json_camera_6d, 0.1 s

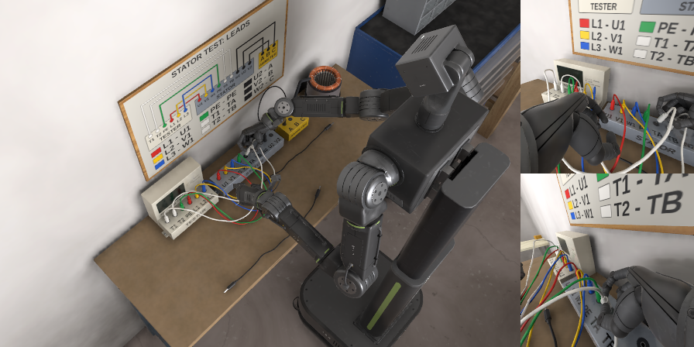R -44 -73 1759, -18 96 23, -97 -22 13, 1, tips 13 29 90, 21 46 92, 6 38 52, -8 36 47, -18 36 42. L -39 37 1655, 5 -24 97, 100 7 -3, 8, tips 15 -24 91, 15 -54 91, 6 -37 62, -8 -34 55, -18 -33 50. Base. Camera 2383, 1 -53 -85
{"right": {"position": [-0.044, -0.073, 1.759], "rotation": [-0.169, 0.196, -0.966, -0.968, -0.217, 0.126], "gripper": 0.001, "thumb": [0.013, 0.029, 0.090], "index": [0.021, 0.046, 0.092], "middle": [0.006, 0.038, 0.052], "ring": [-0.008, 0.036, 0.047], "little": [-0.018, 0.036, 0.042]}, "left": {"position": [-0.039, 0.037, 1.655], "rotation": [0.056, -0.968, -0.244, 0.997, 0.066, -0.035], "gripper": 0.008, "thumb": [0.015, -0.024, 0.091], "index": [0.015, -0.054, 0.091], "middle": [0.006, -0.037, 0.062], "ring": [-0.008, -0.034, 0.055], "little": [-0.018, -0.033, 0.050]}, "base": [0.000, 0.000, 0.000]}

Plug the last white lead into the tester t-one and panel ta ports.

{"right": {"position": [-0.044, -0.069, 1.764], "rotation": [-0.169, 0.194, -0.966, -0.968, -0.216, 0.126], "gripper": 0.000, "thumb": [0.016, 0.037, 0.087], "index": [0.018, 0.038, 0.087], "middle": [0.006, 0.038, 0.053], "ring": [-0.009, 0.036, 0.047], "little": [-0.018, 0.036, 0.042]}, "left": {"position": [-0.039, 0.037, 1.655], "rotation": [0.056, -0.968, -0.244, 0.997, 0.066, -0.035], "gripper": 0.008, "thumb": [0.015, -0.024, 0.091], "index": [0.015, -0.054, 0.091], "middle": [0.006, -0.037, 0.062], "ring": [-0.008, -0.034, 0.055], "little": [-0.017, -0.033, 0.050]}, "base": [0.000, 0.000, 0.000]}
